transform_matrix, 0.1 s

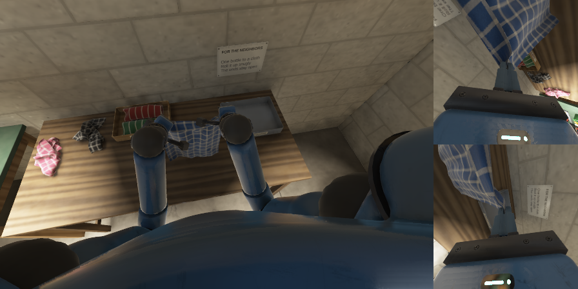R 482 -112 414, 73 -1 -69, 69 -1 73, 3. L 484 108 413, 72 0 -70, -49 71 -50, 2. Base. Camera 95 -13 928, 47 -9 -88, -19 -98 0
right matrix: 0.012 0.688 0.726 0.482 1.000 -0.008 -0.009 -0.112 0.000 0.726 -0.688 0.414; gripper: 0.003
left matrix: -0.502 -0.487 0.715 0.484 -0.699 0.715 -0.004 0.108 -0.509 -0.502 -0.699 0.413; gripper: 0.002
base: 0.000 0.000 0.000

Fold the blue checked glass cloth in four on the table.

right matrix: 0.012 0.694 0.720 0.477 1.000 -0.010 -0.008 -0.114 0.002 0.720 -0.694 0.411; gripper: 0.004
left matrix: -0.506 -0.491 0.709 0.479 -0.698 0.716 -0.003 0.106 -0.506 -0.497 -0.705 0.409; gripper: 0.004
